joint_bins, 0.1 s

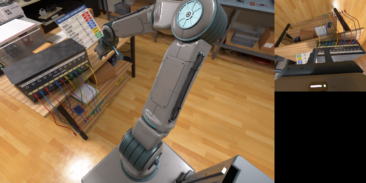R joints 88 35 77 115 -38 30 0, 552 -194 1017, 55 6 -84, -11 99 0, 26. Torso joints 479. Base. Head -44 52. Camera -22 97 1483, 44 -43 -79, -70 -72 0

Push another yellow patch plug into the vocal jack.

128 128 128 128 128 128 128 59 121 128 128 128 128 128
